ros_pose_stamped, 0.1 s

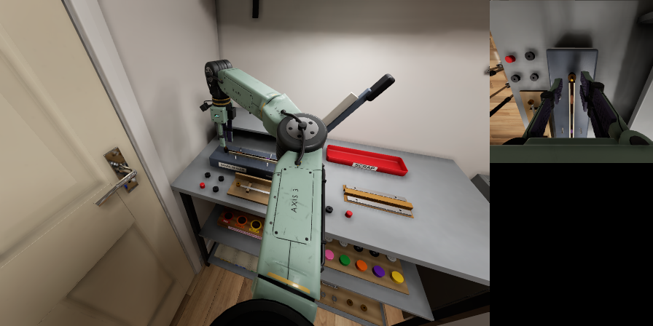R 817 228 118, 0 0 -100, 99 -13 0, 31. Base. Head 13 40. Camera 239 18 507, 75 17 -64, 22 -98 0
pose: {position: {x: 0.8170, y: 0.2279, z: 0.1175}, orientation: {x: 0.751, y: 0.660, z: -0.003, w: 0.000}}
gripper: {position: 0.0313}
base: {forward: 0.0000, left: 0.0000, turn_left: 0.000}
head: {pan: 0.218, tilt: 0.697}

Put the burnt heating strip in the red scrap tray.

pose: {position: {x: 0.8170, y: 0.2279, z: 0.1115}, orientation: {x: 0.751, y: 0.660, z: -0.002, w: 0.001}}
